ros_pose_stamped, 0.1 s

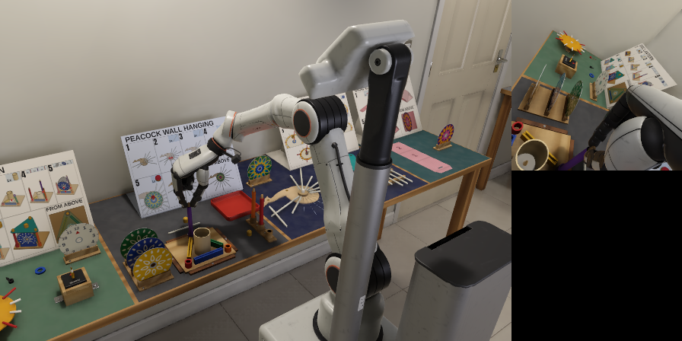R 657 139 152, 4 8 -100, 34 94 9, 0, tips 21 53 176, 23 78 179, 9 63 92, -14 59 81, -31 59 73. Base. Camera -440 625 923, 73 -49 -48, -55 -84 2
pose: {position: {x: 0.6571, y: 0.1394, z: 0.1523}, orientation: {x: 0.172, y: 0.984, z: 0.045, w: 0.015}}
gripper: {position: 0.0000}
thumb: {thumb_x: 0.0205, thumb_y: 0.0525, thumb_z: 0.1764}
index: {index_x: 0.0230, index_y: 0.0781, index_z: 0.1786}
middle: {middle_x: 0.0091, middle_y: 0.0632, middle_z: 0.0918}
ring: {ring_x: -0.0141, ring_y: 0.0594, ring_z: 0.0809}
little: {little_x: -0.0314, little_y: 0.0589, little_z: 0.0731}
base: {forward: 0.0000, left: 0.0000, turn_left: 0.000}

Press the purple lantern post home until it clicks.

pose: {position: {x: 0.6566, y: 0.1399, z: 0.1537}, orientation: {x: 0.172, y: 0.984, z: 0.045, w: 0.014}}
gripper: {position: 0.0001}
thumb: {thumb_x: 0.0206, thumb_y: 0.0518, thumb_z: 0.1763}
index: {index_x: 0.0225, index_y: 0.0800, index_z: 0.1786}
middle: {middle_x: 0.0091, middle_y: 0.0631, middle_z: 0.0916}
ring: {ring_x: -0.0143, ring_y: 0.0596, ring_z: 0.0806}
little: {little_x: -0.0310, little_y: 0.0589, little_z: 0.0730}
